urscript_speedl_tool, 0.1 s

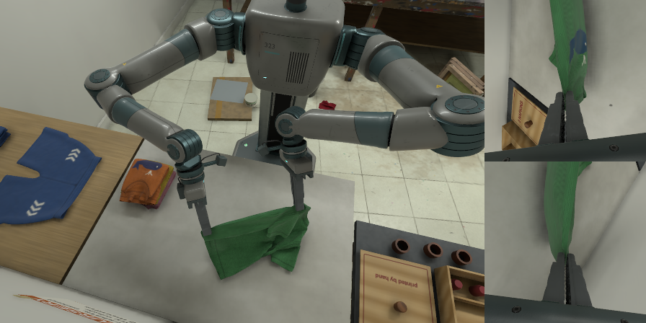R -117 722 215, 14 81 -56, 21 -58 -79, 4. L 156 722 288, 14 81 -56, -20 58 79, 4. Base. Camera 875, -2 85 52, 100 2 0

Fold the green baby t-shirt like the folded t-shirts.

speedl(in_tool([-0.012, -0.168, 0.019, 0.00, 0.00, 0.00]), a=5) # right
rq_move(245) # right
speedl(in_tool([0.010, 0.175, 0.019, 0.00, 0.00, 0.00]), a=5) # left
rq_move(245) # left
set_base([0.000, 0.000, 0.00])
